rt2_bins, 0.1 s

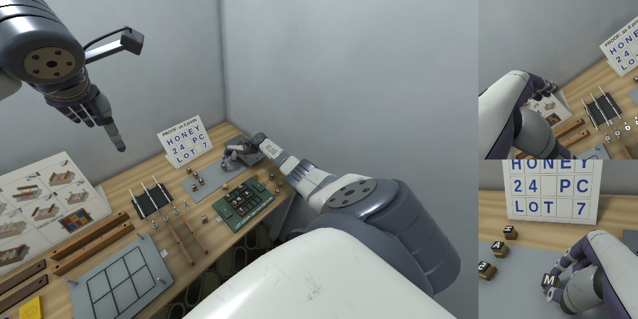R 619 -393 901, 2 66 -75, 100 -5 -2, 6, tips 15 31 124, 17 59 126, 7 45 63, -10 42 56, -22 42 51. L 519 -47 1350, 0 0 -100, -100 0 0, 96, tips 15 12 123, 21 -106 124, 4 -106 125, -13 -107 122, -28 -104 102. Camera 111 -52 1595, 51 -44 -74, -65 -76 0

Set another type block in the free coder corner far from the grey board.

0 127 128 126 128 128 128 255 128 128 128 128 128 128 128 128 128 128 128 128 128 128 128 128 128 128 128 128 128 0 128 128 128 128 128 128 128 128 128 128 128 128 128 128 128
